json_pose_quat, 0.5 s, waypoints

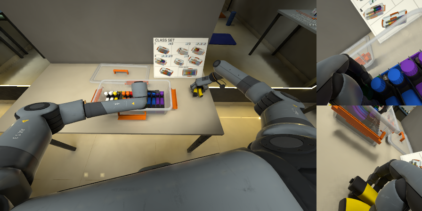R 591 -416 45, 4 -2 -100, 40 92 0, 52, tips 16 11 124, 27 80 125, 6 78 124, -13 42 57. L 608 -24 85, 8 -1 -100, -99 7 -8, 20, tips 16 -28 123, 25 -65 125, 6 -64 125, -14 -43 56. Base. Camera 120 -15 660, 55 -11 -83, -20 -98 0
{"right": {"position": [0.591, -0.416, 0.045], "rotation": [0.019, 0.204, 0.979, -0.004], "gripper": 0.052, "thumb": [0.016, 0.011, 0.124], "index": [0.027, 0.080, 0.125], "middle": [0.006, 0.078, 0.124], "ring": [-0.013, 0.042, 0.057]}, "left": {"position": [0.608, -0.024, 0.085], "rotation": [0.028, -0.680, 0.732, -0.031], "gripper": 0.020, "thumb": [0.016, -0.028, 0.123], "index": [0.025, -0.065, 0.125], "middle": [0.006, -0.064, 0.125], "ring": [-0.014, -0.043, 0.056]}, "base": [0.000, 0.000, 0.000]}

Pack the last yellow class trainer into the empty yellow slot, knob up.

{"right": {"position": [0.587, -0.408, 0.133], "rotation": [0.005, 0.225, 0.974, -0.014], "gripper": 0.037, "thumb": [0.020, 0.044, 0.117], "index": [0.025, 0.063, 0.122], "middle": [0.006, 0.061, 0.119], "ring": [-0.013, 0.041, 0.057]}, "left": {"position": [0.603, -0.025, 0.130], "rotation": [0.029, -0.677, 0.735, -0.032], "gripper": 0.045, "thumb": [0.017, -0.016, 0.123], "index": [0.026, -0.077, 0.125], "middle": [0.006, -0.078, 0.124], "ring": [-0.013, -0.040, 0.066]}, "base": [0.000, 0.000, -0.001]}
